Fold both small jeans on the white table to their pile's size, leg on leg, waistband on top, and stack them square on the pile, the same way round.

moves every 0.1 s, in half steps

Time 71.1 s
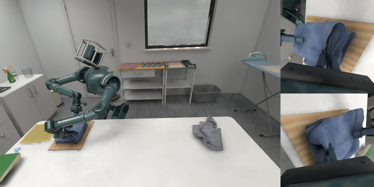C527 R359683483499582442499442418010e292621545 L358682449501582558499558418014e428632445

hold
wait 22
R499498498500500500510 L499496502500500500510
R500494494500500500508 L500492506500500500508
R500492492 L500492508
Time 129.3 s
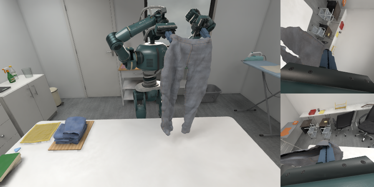C527 R543525441522553418403500474002e462526472 L594525455522554418514416448002e634513552

B502502503
B504505506
B504506507
B503505506
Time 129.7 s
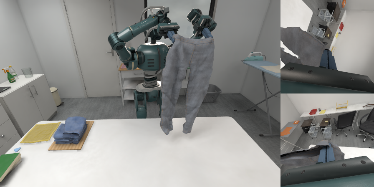C527 R547525440523553419404500472002e465526470 L598525456523554419515416448002e636513553

R498500501
hold
hold
hold
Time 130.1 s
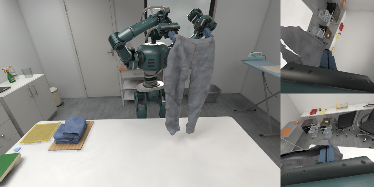C527 R547525441524553419404500472002e466526470 L598525456523554419515416449002e637513554

hold
hold
hold
hold
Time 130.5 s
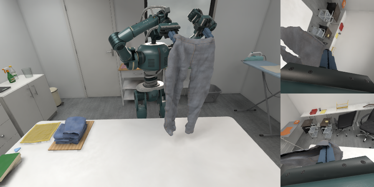C527 R547525441524553419404500472002e466526470 L598525456523554419515416449002e637513554

R500500500 L500500500500500500500
hold
hold
hold
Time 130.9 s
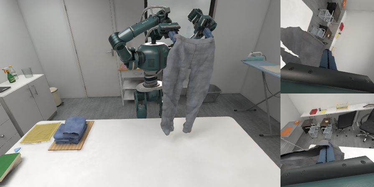C527 R547525440524553419404500472002e466526470 L598525456523554419515416448002e637513553

hold
hold
hold
hold
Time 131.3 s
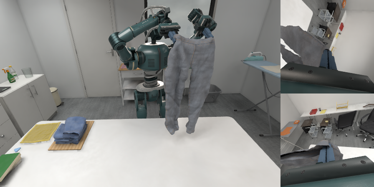C527 R547526440524553419404500472002e466526470 L598525456523554419515416448002e637513553

hold
hold
hold
hold
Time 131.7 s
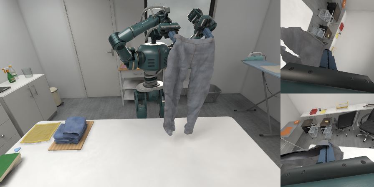C527 R547526440524553419404500472002e466526470 L598525456523554419515416448002e637513553

hold
hold
hold
hold
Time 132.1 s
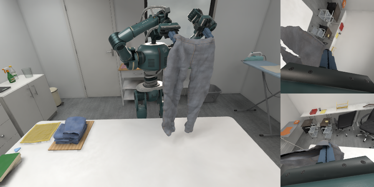C527 R547526440524553419404500472002e466526470 L598525456523554419515416448002e637513553

hold
R500500500
hold
hold
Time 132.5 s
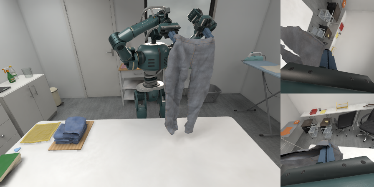C527 R547526440524553419404500472002e466526470 L598525456523554419515416448002e637513553

hold
hold
hold
hold
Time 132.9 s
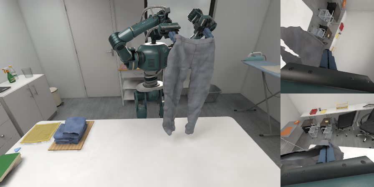C527 R547526440524553419404500472002e466526470 L598525456523554419515416448002e637513553

hold
hold
hold
hold
